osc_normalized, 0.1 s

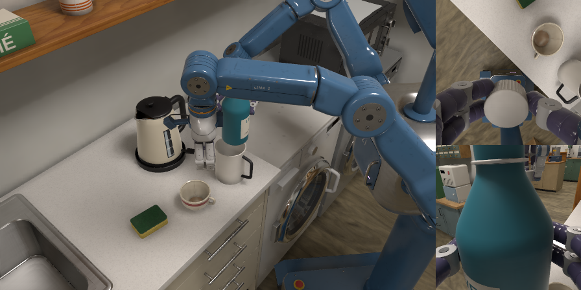R 525 -134 365, 13 98 -16, 99 -14 0, 71, tips 0 -46 145, 12 42 146, -12 42 147. L 618 80 394, -1 -8 -100, -4 -100 8, 29, tips 0 23 145, 12 -21 146, -12 -25 146. Camera 632 733 1015, -5 -74 -67, -100 7 -1

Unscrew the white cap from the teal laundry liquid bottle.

[0.015, -0.150, -0.026, 0.016, 0.010, -0.028, 0.11, 0.000, 0.000, 0.000, 0.000, 0.000, 0.000, 0.000, 0.000, 0.000, 0.027, 0.003, -0.088, 0.001, -0.013, -0.126, 0.77, 0.000, 0.000, 0.000, 0.000, 0.000, 0.000, 0.000, 0.000, 0.000]
